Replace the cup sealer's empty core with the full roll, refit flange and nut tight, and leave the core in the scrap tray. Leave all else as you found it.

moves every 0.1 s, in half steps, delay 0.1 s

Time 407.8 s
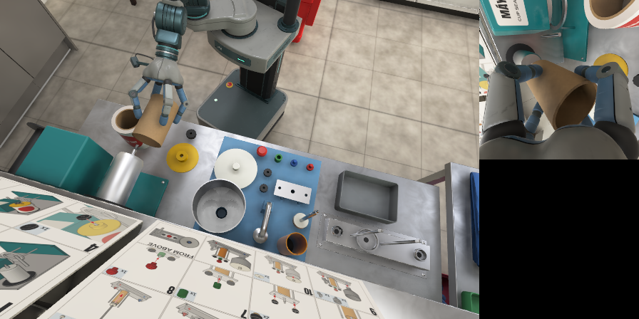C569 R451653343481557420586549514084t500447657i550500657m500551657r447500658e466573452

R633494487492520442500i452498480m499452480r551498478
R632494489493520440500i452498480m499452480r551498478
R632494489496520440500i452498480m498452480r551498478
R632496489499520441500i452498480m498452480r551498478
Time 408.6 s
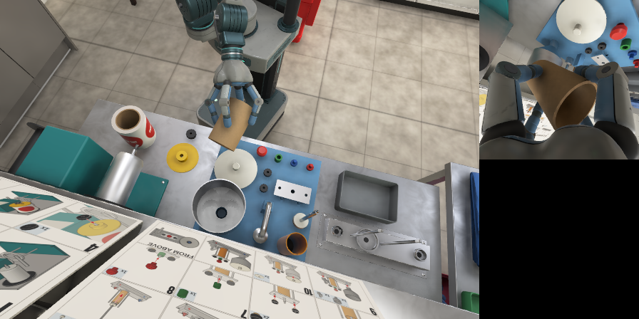C569 R503652339503558418595473485084t500447657i550500657m500551657r447500658e475573441

R627498477513520447500i452497480m498452480r551497477
R628500467517520448500i452497480m498452480r551497478
R627502463519522450500i452497480m498452480r551497478
R623500459520524454500i452497480m498452480r551497477
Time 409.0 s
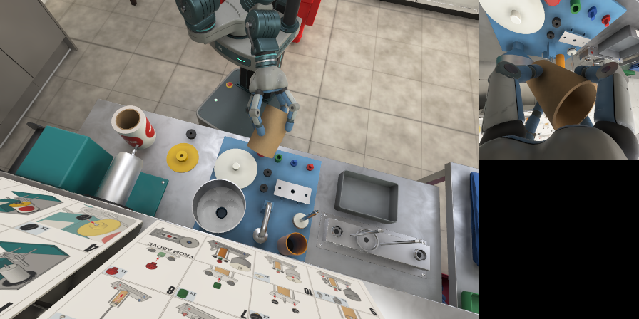C569 R534652332515561422570438465084t500447657i550500657m500550657r447500657e486576431

R622502454523522457500i453497480m498452480r552497477
R620504450524522458500i453497480m498452480r552497477
R618504447525524463500i453497480m498452480r552497477
R618502444527526464500i453497480m498453480r552497477
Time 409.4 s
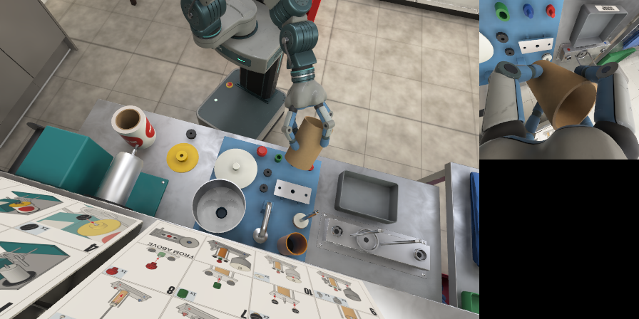C569 R560653323523567430540427444084t500447657i550500657m500550657r447500658e501580417

R616504440527526467500i453497480m498453480r552497477
R615504439528526468500i453497481m498453481r552497477
R616504440528528471500i453497481m498453481r552497477
R618504439528530474500i453497481m497453481r552497477
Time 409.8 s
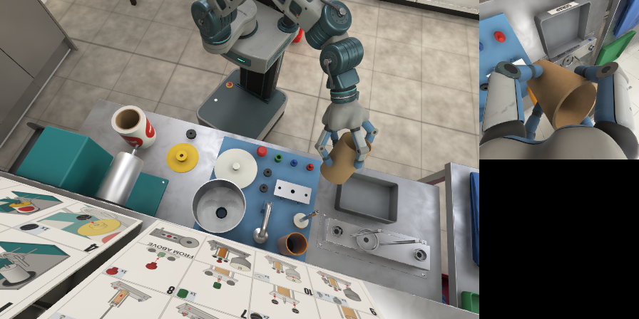C569 R585654311527575439510435425084t500447657i550500657m500550657r447500658e519589401

R616506440529530475500i453497481m497453481r552497477
R606524444526528478500i453497481m497453481r552497477
R594548451522524482500i453497481m497453481r552497477
R562562467513516488500i453496481m497453481r552497477
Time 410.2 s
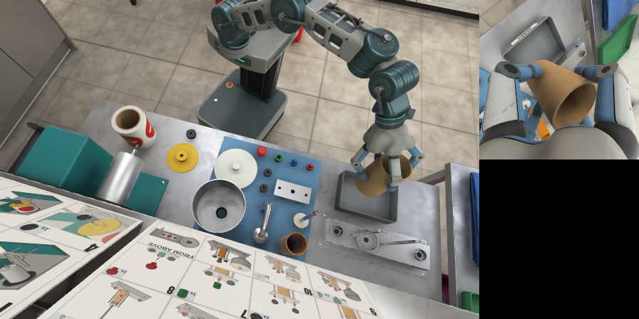C569 R609657299529582450482454413084t500447657i550500657m500550657r447500658e543603386

R529564484504508493500t500536489i453496481m497453481r552497477
R503542494i453496481m497453481r552496477e499526493
Ri453496481m497453481r552496476e493512498
R499502499i453496481m497453481r552496476
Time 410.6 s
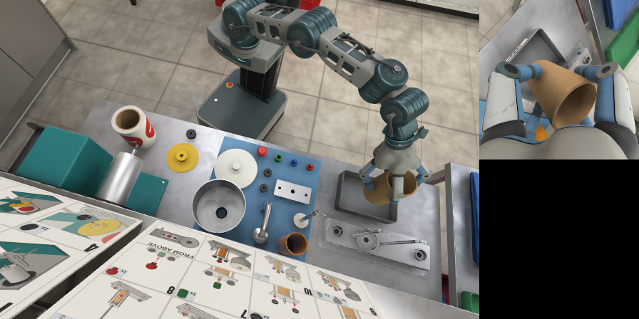C569 R617669295529584454472461412084t500447657i550500657m500550657r447500658e552614380

Ri453496481m497454481r552496476
Rt500536488i453496481m497454481r552496476
Ri454496481m497454481r552496476
R500500500i454496481m497454481r553496476
R500514500i454496481m497454481r553496476
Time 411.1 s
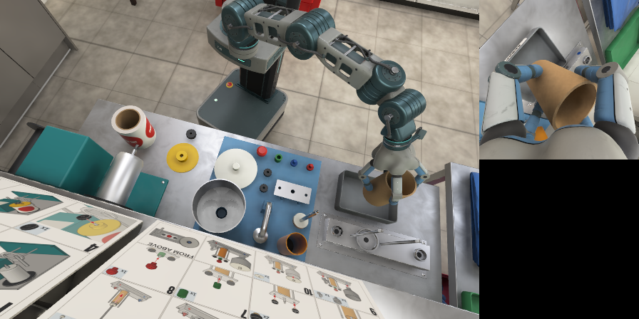C569 R617670294530583453473461412084t500447657i550500657m500550657r447500657e552615380

R500534503501500501500i454496481m497454481r553496476
R500556503i454496481m497454481r553496476
R499572501i454496481m497454482r553496476
R499570501i454496481m497454482r553496476
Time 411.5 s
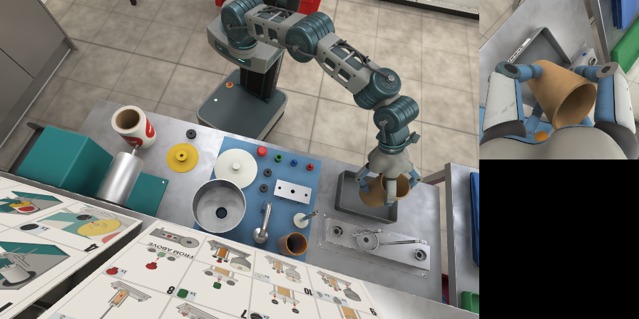C569 R617678295529584454473461412084t500447657i550500657m500550657r447500657e552617380

R499554501i454496481m497454482r553496476
R501538501i454496482m497454482r553496476
R499532501i454496482m497454482r553496476
R500518500i454495481m497454482r553496475
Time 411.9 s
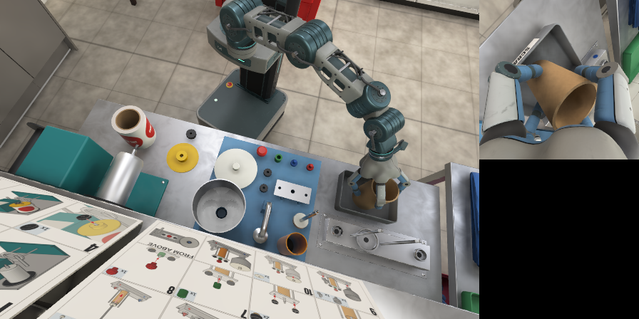C569 R617689295529584454473461412084t500447657i550500657m500550657r447500657e552621379

Ri454495481m497454482r553496475
R500502500i454495481m497455482r553496475
Ri454495481m496455482r553496475
Ri454495481m496455482r553496475
Rt500522495i471497492m498471492r535497489
Rt500504499i495499499m500495499r506499499
Rt500498500i502500500m500502500r498500500
Rt500497500i504500500m500503500r496500500
Rt500493500i508500500m500508500r493500500
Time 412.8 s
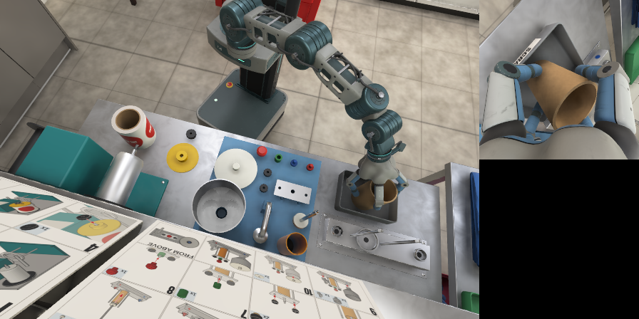C569 R617691295529584454473461412088t500446657i552500657m500553657r446500657e552622379

Rt500492501i510500501m500509501r492500500
Rt500495501i507500501r495500500
Rm500503500r498500500
R500488500
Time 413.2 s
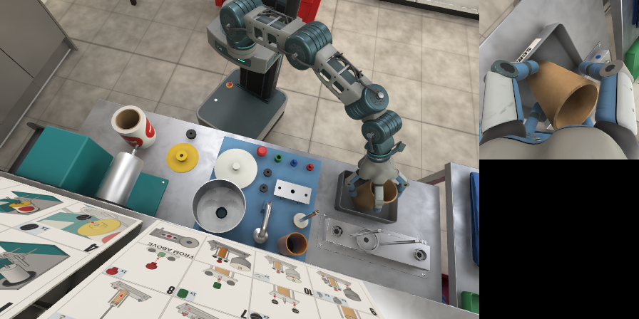C569 R617691295529584454473461412104t500438657i561500657m500561657r438500657e552623379

R500460500
R500428500
R500404500
R494394503500502500500
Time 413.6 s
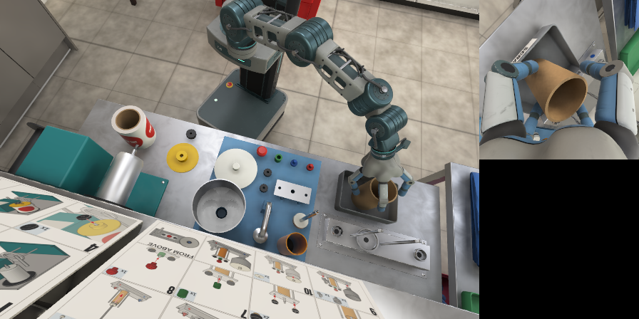C569 R617683295529584454473461412105t500438658i562500658m500561657r438500657e552619379

R481392509500504500500
R457406518497506500500e460448524
R424442533493510496500e418438538
R398472546492514494500e394428556
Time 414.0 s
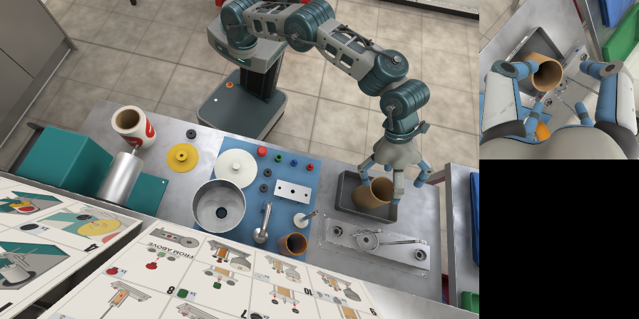C569 R614662297529583452471460413105t500438658i562500658m500561657r438500657e548609383

R385486556489516494500
R385488559489516494500
R384490557490516495500
R382490556490516495500
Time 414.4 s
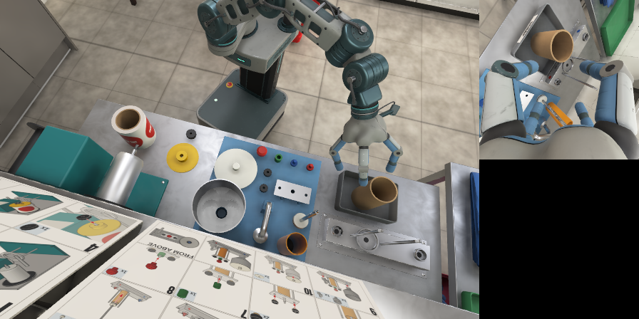C569 R594658306527578444461455420105t500438658i562500658m500561657r438500657e525594396

R385492556490516495500
R385492556489516497500
R384492554490516498500
R384494552493516498500
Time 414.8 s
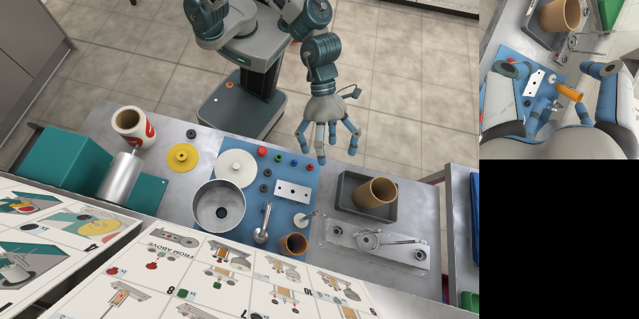C569 R566655319522571433449450430105t500438658i562500658m500561657r438500657e507584412

R381496549493518498500
R381496546494520500500
R381496543497520500500
R380498542500520500500
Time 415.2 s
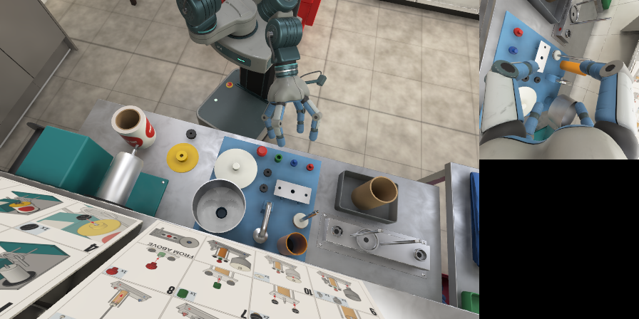C569 R541653329515566426440447441105t500438658i562500658m500561657r438500657e492578426

R377502539500522500500
R379502534501522501500
R379504532504524502500
R376504529507524502500
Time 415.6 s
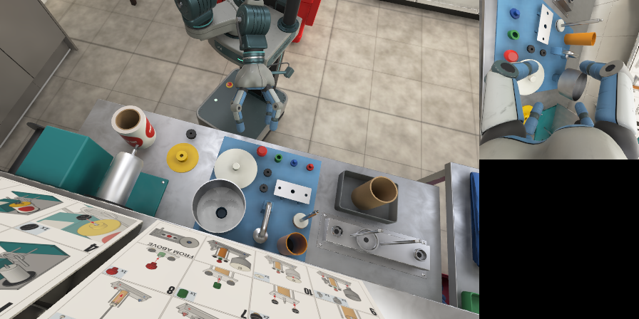C569 R518653337505565424432447450105t500438658i562500658m500561657r438500657e480575438

R376506526508526500500
R376506523511526500500
R375508522513526499500
R372510519514526498500
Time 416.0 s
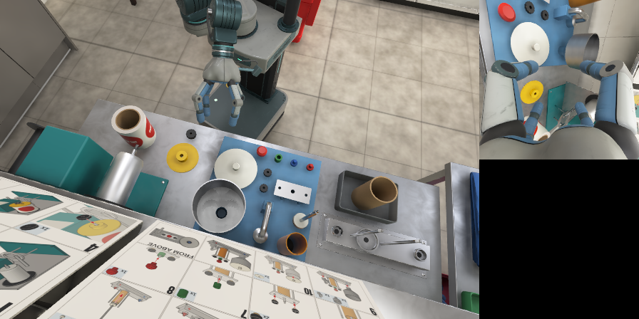C569 R489654344490569428423449461105t500438658i562500658m500561657r438500657e472573447

R374510517516528496500
R375510513517528495500
R375512513517528495500
R374512514516528493500
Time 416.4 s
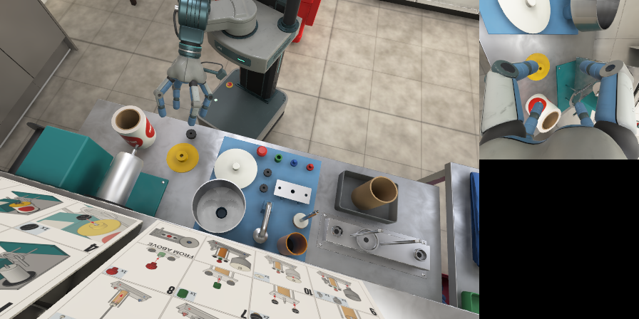C569 R462657348479577440415455472105t500438658i562500658m500561657r438500657e468573450

R374512514516528493500
R374512514513526493500e472514476
R374512514513528493500
R381510516513526493500
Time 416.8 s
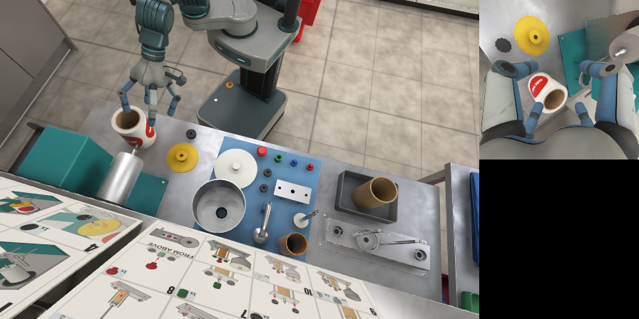C569 R435660351473584453409462484105t500438658i562500658m500561657r438500657e464575446

R404508508510520493500
R432508506507514496500
R466502505503508497500
hold
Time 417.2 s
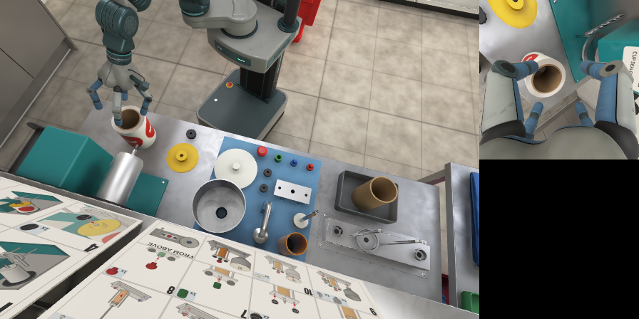C569 R414662355471589465405468496105t500438658i562500658m500561657r438500657e457578440

hold
R500500500
Rt500498500i502500500m500503501r497500500
Rt500486500i514500500m500515501r486500500
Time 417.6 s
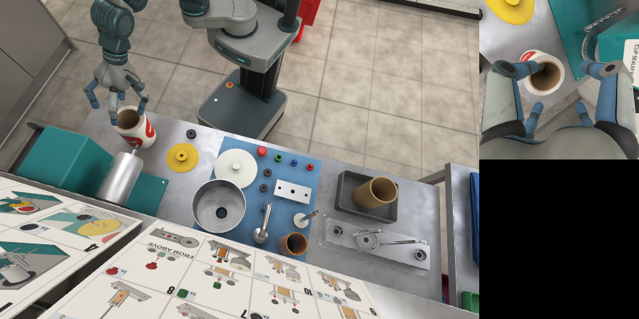C569 R413662355471589465405468497105t500438658i562500658m500561657r438500657e457578440

Rt500480500i520500500m500521500r480500500
Rr483500500
hold
Rm500503500
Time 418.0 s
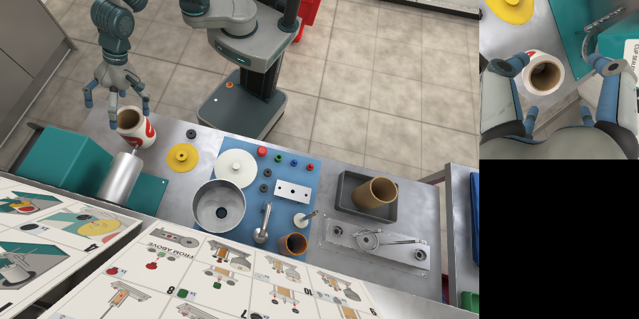C569 R413662355471589465405468497143t500419658i580500658m500581658r420500658e457578440

hold
R500516500
R500538500
R499560499
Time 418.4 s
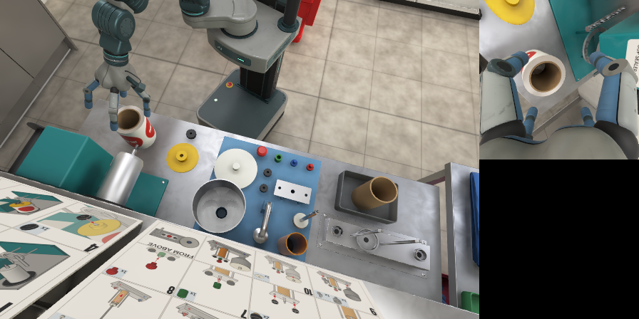C569 R413664355471589465405468497146t500418658i582500658m500582658r418500658e457578439

R499572499
R500576500
R500572500
R500564500
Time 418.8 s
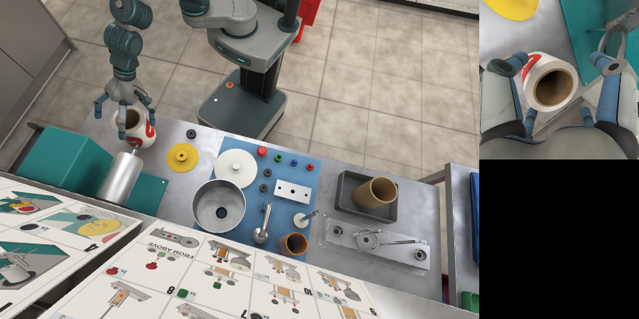C569 R413679354471589465405468497146t500418658i582500658m500582658r418500658e455581434

R500558500
R501550501
R501542501
R500526500
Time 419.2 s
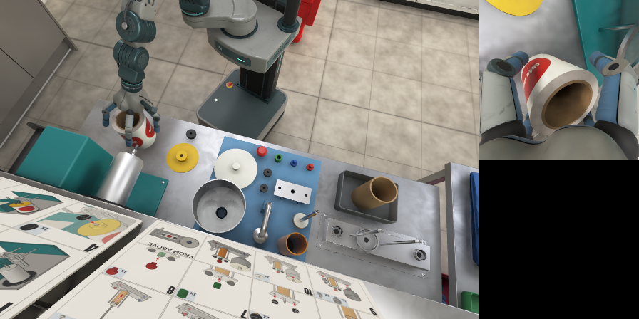C569 R413690354471589465405468497146t500418658i582500658m500582658r418500658e452585428

R500510500
hold
hold
hold
Rt500508500i492500500m500492500r508500500
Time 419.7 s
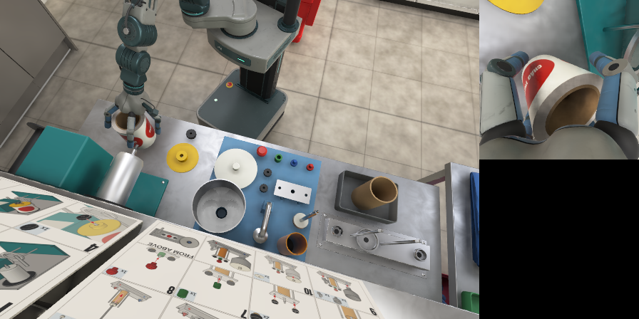C569 R413693354471589465405468497146t500418658i582500658m500582658r418500658e452586426

Rt500511500i489500500m500488500r511500500
Rt500511500i489500500m500489500r511500500
Rt500511500i489500500m500489500r511500500
Rt500511500i489500500m500489500r511500500
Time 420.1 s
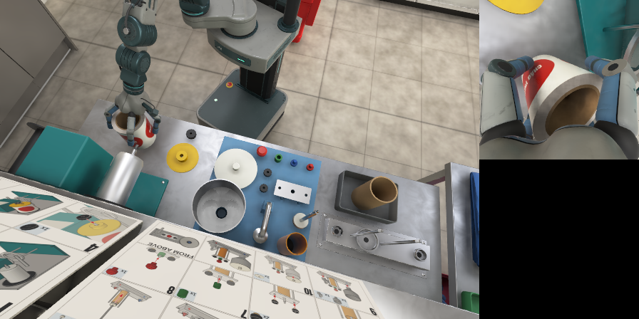C569 R413693354471589465405468497123t500429658i571500658m500572658r428500658e452586426

Rt500499500i501500500m500497500r503500500
R500500500t500509500i488500500m500487500r515500500
Rt500524498i466500496m500466496r537500496
Rt500538494i446500487m500448488r556500487
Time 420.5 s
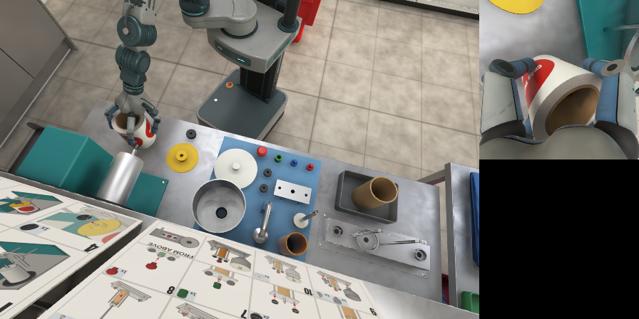C569 R413693354472589465405468497114t500432658i566500658m500565657r432500658e452586426

Rt500538493i449500487m500450487r557500485
Rt500538493i452499488m500452488r557499485
Ri453499489m499453489r557499485
Ri453499489m499453489r557499485
Ri453499489m499453489r557499485
Ri453498489m498453489r557498485
Ri453498489m498453489r557498485
R501480499498498504500i453498489m498453489r557498485
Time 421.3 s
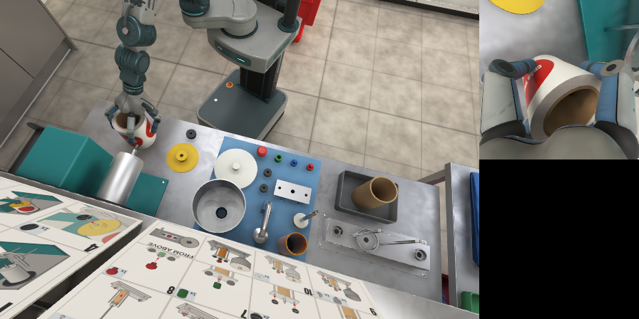C569 R413693355472590466405469496109t500434657i561500657m500561657r433500658e452586426

R503450500498492507500i453497489m498453489r557498485e513482532
R510428499500476514500i453497489m497453489r557497485e518476546
R518422502505456523500i453497489m497453489r557497485
R525438501508444529500i453497489m497453489r557497485
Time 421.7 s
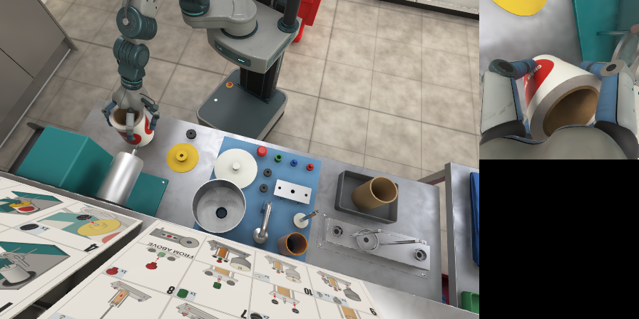C569 R414685355470588464407464489108t500434657i561500657m500561657r433500658e454584431

R525456501508440531500i453496489m497453489r557496485
R524470502507440534500i453496489m496453489r557496485
R524474502509442536500i454496489m496453489r557496485
R527476502509444536500i454496489m496454489r557496484
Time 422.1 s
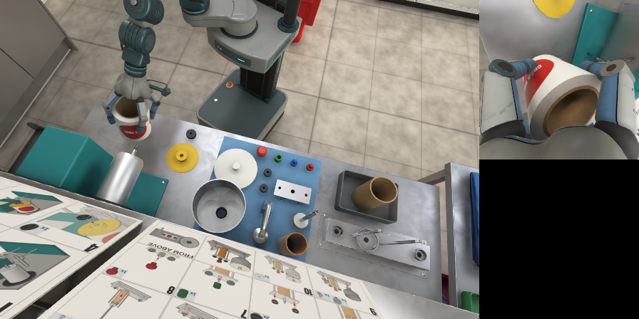C569 R418675354468584455431447451108t500434657i561500657m500561657r433500658e458579439

R525474504509444536500i454496489m496454489r557496484
R524474502510444537500t500538493i454496489m496454489r557496484
R525476501510446537500i454496489m496454489r557496484
R527476499510448540500i454495490m496454490r558496484
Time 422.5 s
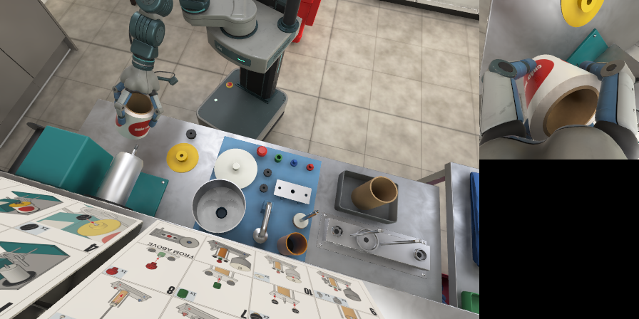C569 R424670355466578447473438426108t500434657i561500657m500561657r433500658e461577445

R525478501509448541500t500539493i455495490m496454490r558495484
R523478501510448543500i455495490m495455490r558495484
R521478499510448543500t500538493i455495490m495455490r558495484
R523478498509450544500i455495490m495455490r558495483
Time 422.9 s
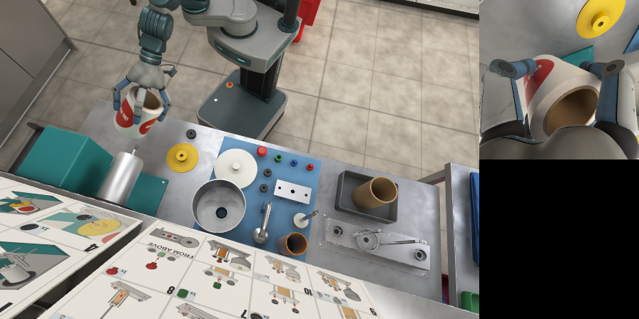C569 R429666354466572439522443421108t500434657i561500657m500561657r433500658e463576449

R523480498507450545500i455495490m495455490r558495483
R523482498508452547500i455495490m495455490r558495483
R520482498508454550500t500539493i456494490m495456490r558495483
R520482495508454550500i456494490m495456490r559495483
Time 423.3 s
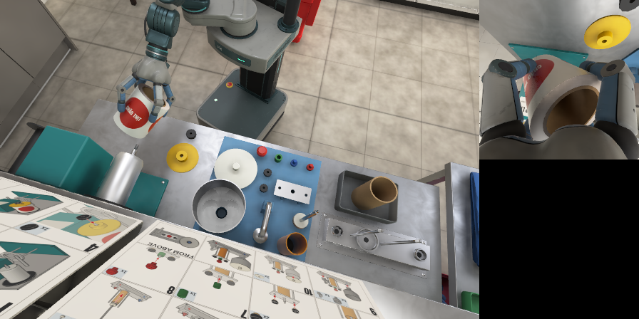C569 R433662353467565431566463434108t500434657i561500657m500561657r433500658e464575453

R520482495508454550500t500538493i456494491m494456491r559494483
R520484495507456551500i456494491m494456491r559494483
R520484492505456553500i456494491m494456491r559494483
R519486491505458553500t500539493i456494491m494456491r559494483
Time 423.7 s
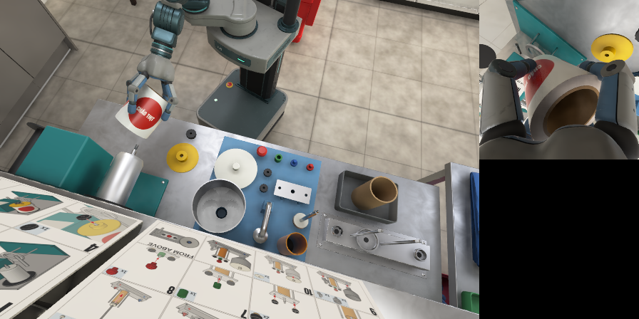C569 R437659352469558425590492456109t500434657i561500657m500561657r433500658e465574455

R516486491504460554500i456494491m494457491r559494483
R516488488505462555500i457493491m494457491r559494482
R515486478504462557500i457493491m494457491r560494482
R508488462503466552500i457493491m494457491r559494482
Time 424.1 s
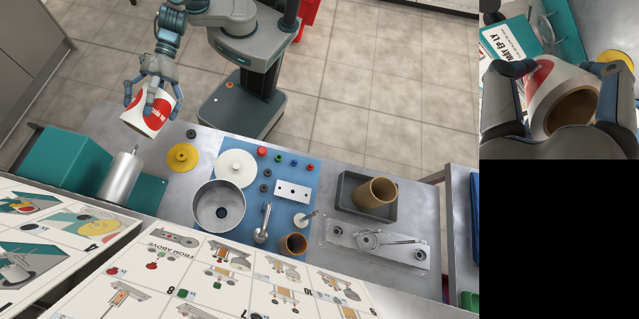C569 R441656349472549417593536489108t500434657i561500657m500561657r433500658e465574454

R499488446501472542500i457493491m493457491r559494482
R493492440502484528500i457493491m493457491r559493482
R489494442500494514500i457493491m493458491r559493482
R491496462i458493492m493458492r559493483
